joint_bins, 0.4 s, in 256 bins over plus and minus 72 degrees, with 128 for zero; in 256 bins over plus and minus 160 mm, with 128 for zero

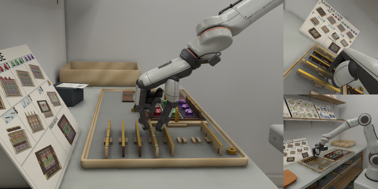R joints -20 11 109 -47 29 48, 673 173 60, 9 0 -100, 99 -8 9, 4, tips 22 48 177, 22 84 178, 9 62 105, -14 57 94, -30 55 85. Torso joints 373. Base. Camera 765 954 332, -7 -97 -23, -100 7 2

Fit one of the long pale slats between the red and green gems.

128 129 129 126 126 132 7 128 128 128 128 128 128 128 128 128 128 128 128 128 128 128 128 128 128 128
